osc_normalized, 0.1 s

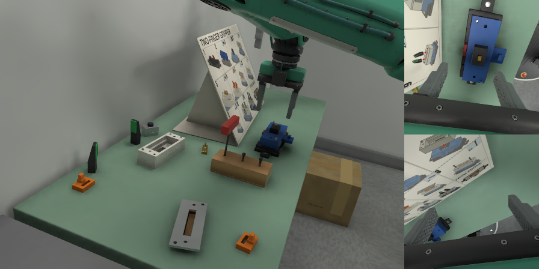R 658 -127 1029, -1 0 -100, 0 -100 0, 110. L 465 101 905, 1 0 -100, -94 -34 -1, 72. Camera 27 927 1217, 58 -71 -41, -74 -67 12

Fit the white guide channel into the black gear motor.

[-0.001, 0.002, 0.001, 0.000, 0.000, 0.000, -1.00, 0.044, 0.121, 0.108, -0.001, -0.001, -0.011, -0.30]
